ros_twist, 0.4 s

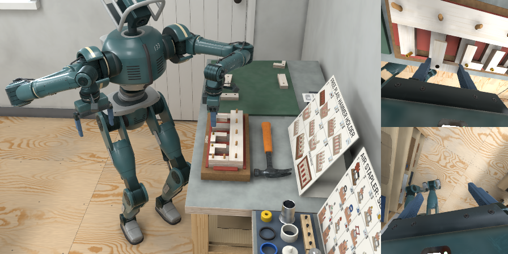R 344 -338 1042, 0 0 -100, 0 -100 0, 110. L 465 112 966, 1 0 -100, 74 -67 1, 62. Base. Camera 1597 -743 1899, -69 45 -56, 56 83 -3

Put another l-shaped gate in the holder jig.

right_twist: {linear: {x: 0.000, y: 0.000, z: 0.000}, angular: {x: 0.00, y: 0.00, z: 0.00}}
right_gripper: {position: 0.110}
left_twist: {linear: {x: 0.001, y: 0.001, z: -0.020}, angular: {x: -0.02, y: 0.03, z: 0.02}}
left_gripper: {position: 0.053}
cmd_vel: {linear: {x: 0.000, y: 0.000}, angular: {z: 0.000}}
